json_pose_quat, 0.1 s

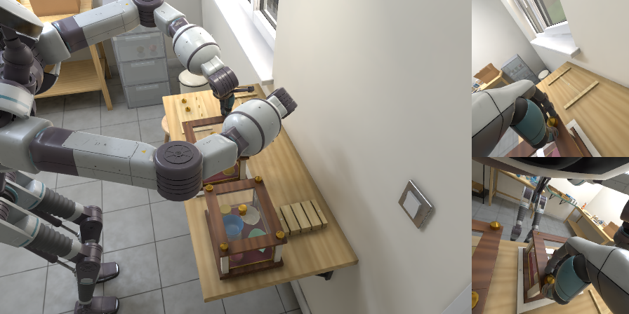R 751 -116 167, 0 0 -100, -83 55 0, 24, tips 21 36 154, 33 80 155, 9 80 154. L 746 115 168, 0 -1 -100, -13 -99 1, 20, tips 21 -36 153, 33 -78 154, 9 -76 154. Base. Camera 474 -1040 1067, 19 69 -70, 97 -25 1
{"right": {"position": [0.751, -0.116, 0.167], "rotation": [0.002, -0.474, 0.881, -0.001], "gripper": 0.024, "thumb": [0.021, 0.036, 0.154], "index": [0.033, 0.080, 0.155], "middle": [0.009, 0.080, 0.154]}, "left": {"position": [0.746, 0.115, 0.168], "rotation": [0.005, 0.998, -0.065, 0.001], "gripper": 0.020, "thumb": [0.021, -0.036, 0.153], "index": [0.033, -0.078, 0.154], "middle": [0.009, -0.076, 0.154]}, "base": [0.000, 0.000, 0.000]}

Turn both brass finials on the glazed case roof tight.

{"right": {"position": [0.751, -0.116, 0.166], "rotation": [0.002, -0.466, 0.885, -0.001], "gripper": 0.018, "thumb": [0.022, 0.036, 0.154], "index": [0.033, 0.074, 0.155], "middle": [0.009, 0.075, 0.154]}, "left": {"rotation": [0.005, 0.997, -0.073, 0.001], "gripper": 0.015, "thumb": [0.021, -0.040, 0.154], "index": [0.033, -0.079, 0.154], "middle": [0.009, -0.072, 0.154]}}
